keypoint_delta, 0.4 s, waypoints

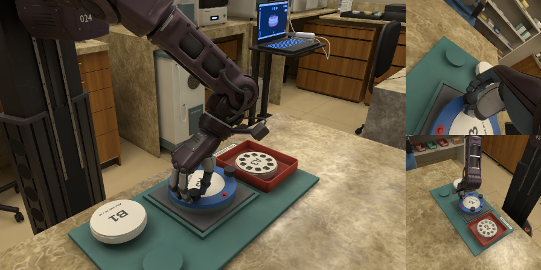R -16 363 480, 0 100 1, -84 1 -53, 21, tips 11 22 104, 21 55 106, 6 55 105, -9 36 47, -19 35 43. Base. Camera 427, 0 45 89, 100 0 0

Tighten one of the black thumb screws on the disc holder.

R501500499511500506490501493t501495500i499508500m500507500r500498504l500499504 B500500500
